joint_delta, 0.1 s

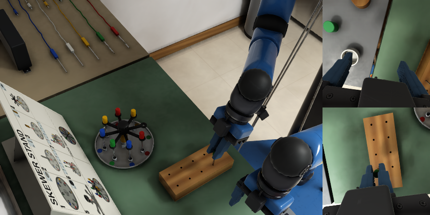R joints -34 9 99 -12 -90 34, 501 10 109, 38 0 -93, -3 -100 -1, 12. L joints -2 16 96 0 -102 2, 564 200 130, 18 0 -98, 0 -100 0, 94. Torso joints 801. Base. Camera 970 361 954, -40 -50 -77, -80 59 3

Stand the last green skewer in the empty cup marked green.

R504509536501455487488 B500500500
